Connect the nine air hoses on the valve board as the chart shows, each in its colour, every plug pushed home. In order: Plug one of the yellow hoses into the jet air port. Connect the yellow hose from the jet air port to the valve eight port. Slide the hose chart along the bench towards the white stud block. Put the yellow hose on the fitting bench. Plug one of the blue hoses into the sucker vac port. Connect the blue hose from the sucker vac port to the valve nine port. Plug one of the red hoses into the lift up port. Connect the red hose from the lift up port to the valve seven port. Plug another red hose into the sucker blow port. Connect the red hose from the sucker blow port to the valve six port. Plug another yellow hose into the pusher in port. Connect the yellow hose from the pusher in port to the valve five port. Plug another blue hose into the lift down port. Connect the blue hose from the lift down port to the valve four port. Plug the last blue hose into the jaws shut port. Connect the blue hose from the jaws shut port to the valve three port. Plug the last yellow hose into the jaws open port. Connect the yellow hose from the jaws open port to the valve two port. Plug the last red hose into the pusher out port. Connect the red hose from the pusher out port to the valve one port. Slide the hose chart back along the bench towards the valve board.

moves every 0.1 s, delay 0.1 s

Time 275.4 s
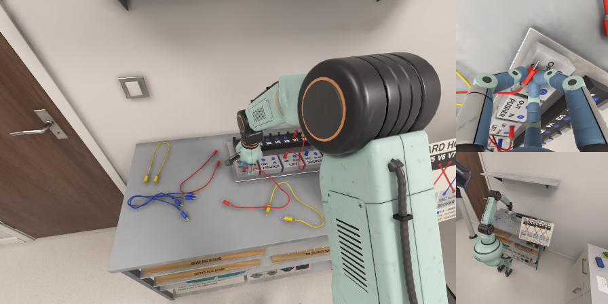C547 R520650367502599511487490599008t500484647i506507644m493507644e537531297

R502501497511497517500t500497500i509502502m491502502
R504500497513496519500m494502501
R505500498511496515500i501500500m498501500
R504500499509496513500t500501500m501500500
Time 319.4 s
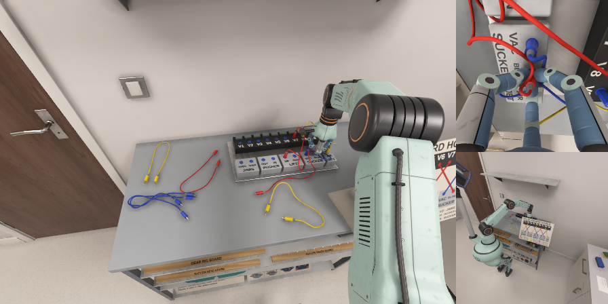C547 R594650389503600496536502593006t500488646i509506646m491505646e570554316

R500503499502500502500
hold
R500503500
hold
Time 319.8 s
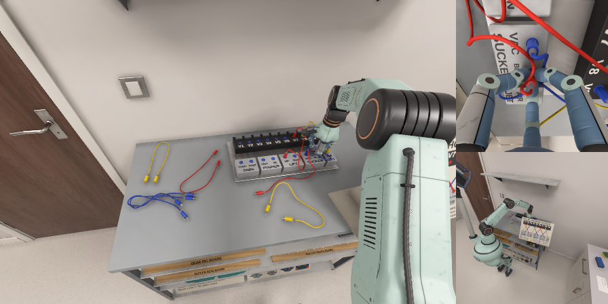C547 R594650388500600500536500593006t500489646i509507647m491506646e571550313

hold
Rt500521488i474484480m525485481
Rt500510494i487491490m513492491
Rt500497499i502500498m498501499
Rt500492501i508503500m492504501
Rt500492501i508504500m491505501
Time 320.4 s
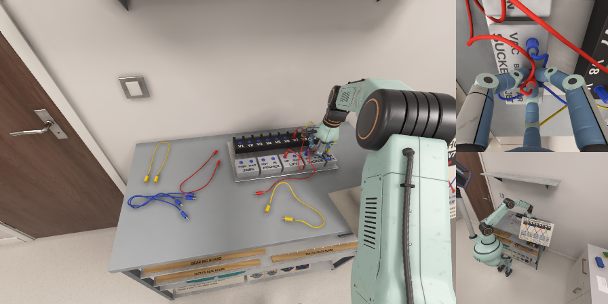C547 R594650388500600500536500593009t500487645i511507646m490506645e571550313

Rt500493501i508504501m491505501
Rt500498500i508503502m493504501
Ri508503502m494503501
Rt500501500i507503503
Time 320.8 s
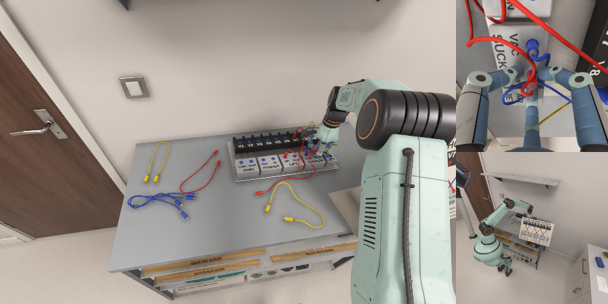C547 R594650388500600500536500593022t500479647i515509645m484510646e571550313

Ri507502503m495502502
R501499501500499500500
R500494501500496500500i506502503
R500491501500493500500
R500489500500492500500i499500500
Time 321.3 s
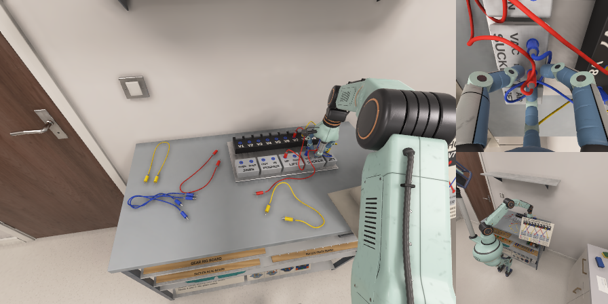C547 R594649388500600500534500594027t500480646i520511647m481510647e571550312

R500489500499492500500i496498499m499501500
R499489500499492500500m503499499
R499492500500494500500i497499499
Rm504498499
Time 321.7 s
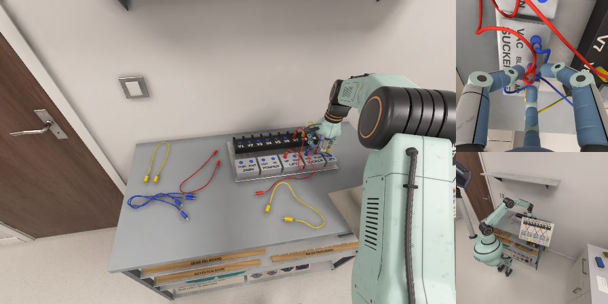C547 R594645388500600500522500597027t500480647i519510647m479511647e571548312

R500498500t500501500
hold
hold
Rt500506500i495497500m504498500
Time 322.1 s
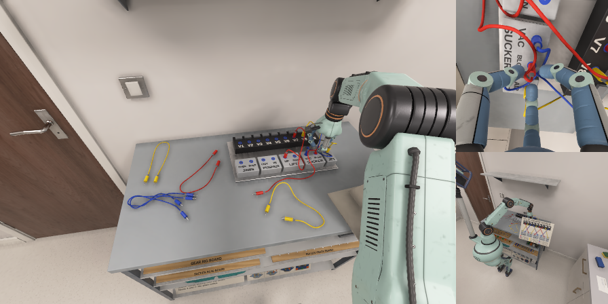C547 R594643388500600500520500598024t500480647i518510647m483510646e570548311

hold
Rt500506499m504498500
Rt500506499i495497500m504498500
Rt500505498i496498498m503498499
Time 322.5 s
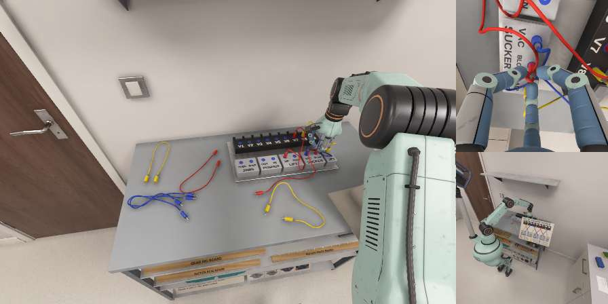C547 R594643388500600500520500598016t500484647i513508647m486508647e570548311

Rt500512494i487492492m512493493
Rt500505498i495497497m505497498
R500500501t500511495i489493494m511493494
Rt500507497i492496496m508495496
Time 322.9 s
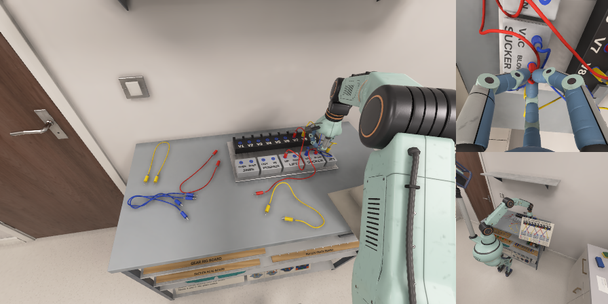C547 R594644388500600500520500598005t500489646i508504645m491505645e570548311

Rt500504498i496498498m504498498
Ri496498498
hold
R500502500
R500504500
R500506500
R500509500
